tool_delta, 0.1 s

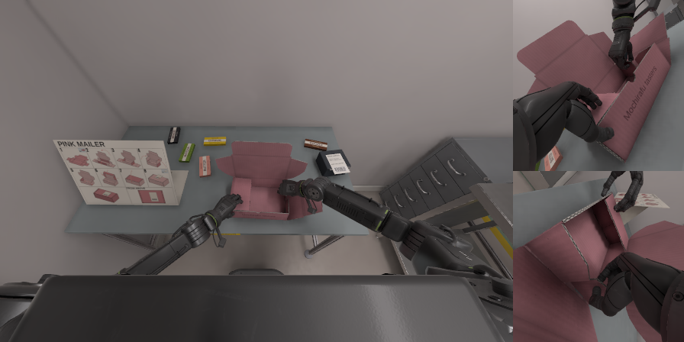R 127 687 347, 6 92 38, -99 0 14, 0, tips 14 30 90, 16 42 91, 5 38 53, -9 36 47, -18 35 43. L -82 658 264, 25 90 35, -52 43 -74, 45, tips 14 -12 105, 18 -69 106, 4 -70 105, -11 -65 102, -23 -66 92. Base. Head 0 56. Camera 736, 0 83 56, 100 0 0

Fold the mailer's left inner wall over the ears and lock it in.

R500500502500500500500t504515493i504485486m500500500r500499500l500500500 L500503508496501502499t499500500i500501500m500501500r500501500l500500500 B500500500
